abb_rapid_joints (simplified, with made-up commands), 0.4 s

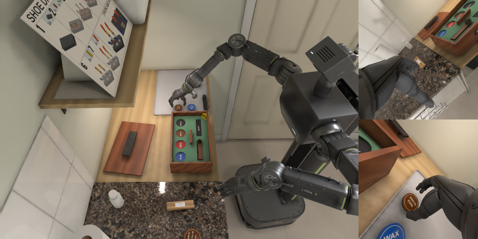R joints 104 55 -123 91 65 -43 58, 613 -324 46, 0 0 -100, 99 -11 0, 58, tips 13 4 105, 20 75 106, 5 74 106, -8 34 55, -18 32 50. L joints -15 118 17 124 91 -43 36, 468 284 191, 0 0 -100, -97 25 0, 81, tips 13 10 103, 18 -89 104, 3 -90 105, -11 -90 102, -24 -88 86. Torso joints 733. Base. Camera 705 624 1088, -6 -62 -78, -99 14 -3
T_ROB_R: MoveAbsJ [103.8,54.7,-122.7,90.7,64.5,-43.1,58.2], v10, fine, tool0;
T_ROB_R: g_MoveTo 57.6;
T_ROB_R: Set_thumb [12.5,4.2,104.5];
T_ROB_R: Set_index [19.9,74.6,105.7];
T_ROB_R: Set_middle [5.4,74.2,105.5];
T_ROB_R: Set_ring [-8.1,34.1,55.4];
T_ROB_R: Set_little [-17.9,32.4,49.9];
T_ROB_L: MoveAbsJ [-15.2,118.0,16.9,123.9,91.5,-42.9,35.8], v10, fine, tool0;
T_ROB_L: g_MoveTo 80.6;
T_ROB_L: Set_thumb [12.7,10.3,103.3];
T_ROB_L: Set_index [17.8,-89.0,104.3];
T_ROB_L: Set_middle [3.4,-89.5,105.3];
T_ROB_L: Set_ring [-10.6,-90.1,102.1];
T_ROB_L: Set_little [-23.7,-87.9,85.7];
Set_torso [733.2];
Set_base [0.0,0.0,0.0];

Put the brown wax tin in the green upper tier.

T_ROB_R: MoveAbsJ [102.0,54.2,-122.8,89.9,63.0,-41.8,59.5], v20, fine, tool0;
T_ROB_R: g_MoveTo 57.7;
T_ROB_R: Set_thumb [12.6,4.3,104.5];
T_ROB_R: Set_index [19.9,74.7,105.7];
T_ROB_R: Set_middle [5.3,75.1,105.4];
T_ROB_R: Set_ring [-8.1,34.2,55.5];
T_ROB_R: Set_little [-17.4,32.5,49.3];
Set_base [0.1,-0.1,0.0];
